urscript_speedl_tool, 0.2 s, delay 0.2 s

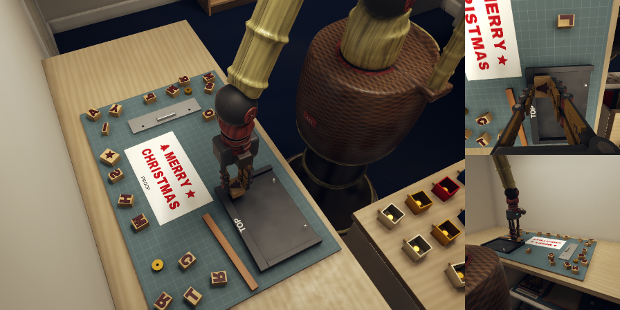R 9 808 516, 0 100 0, 89 0 45, 33. Base. Camera 887, 0 80 60, 100 0 0

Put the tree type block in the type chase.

speedl(in_tool([0.002, -0.003, 0.051, 0.00, 0.00, 0.00]), a=5)
rq_move(200)
set_base([0.000, 0.000, 0.00])
